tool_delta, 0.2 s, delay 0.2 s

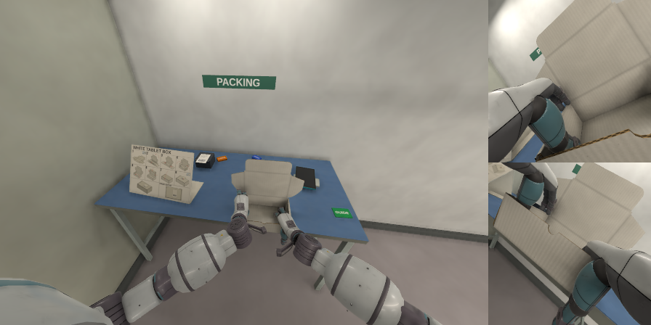R 186 762 496, -5 91 40, -12 -41 91, 119, tips 21 -14 151, 30 127 154, 6 131 155. L -9 690 574, -3 82 58, 6 58 -81, 79, tips 19 -12 153, 29 -115 154, 6 -109 154. Base. Head 17 36. Camera 1552, 0 58 82, 100 0 0

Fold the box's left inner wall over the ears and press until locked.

R496492515508500502489t500500500i499485503m498487502 L495504516496498502502t493508498i501512501m500501500 B500500500
